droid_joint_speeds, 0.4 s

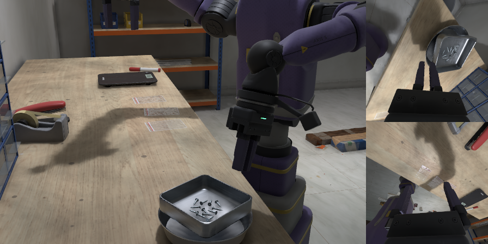R joints 153 54 -129 89 -60 102 -153, 348 -268 281, 0 0 -100, 0 -100 0, 68. L joints 105 29 -113 75 90 -60 123, 500 120 87, 33 -4 -94, 91 -25 33, 10. Torso joints 347. Camera 1056 356 383, -79 -50 -35, -54 84 0

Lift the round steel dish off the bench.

[0.01, 0.00, 0.00, 0.00, 0.00, 0.01, 0.00, 0.00, -0.24, -0.19, -0.10, -0.39, 0.04, 0.24, -0.15, 0.85, -0.002]
